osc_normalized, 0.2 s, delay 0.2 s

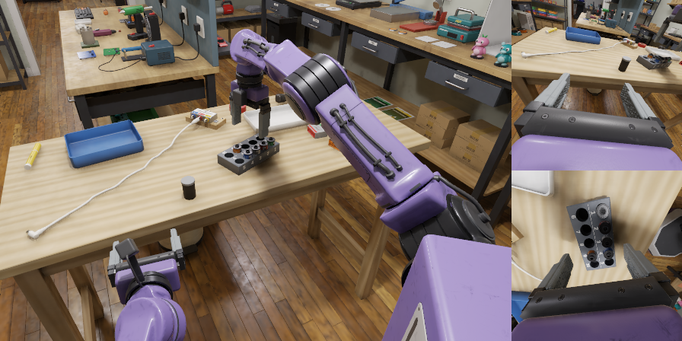R 468 -671 105, 1 0 -100, -87 50 -1, 94. L 557 -239 68, 52 -83 -21, -85 -53 0, 94. Camera 247 161 575, 19 -79 -58, -97 -24 0

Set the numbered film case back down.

[-0.044, 0.046, 0.076, 0.000, 0.000, 0.000, -1.00, 0.000, 0.000, 0.000, 0.000, 0.000, 0.000, -1.00]
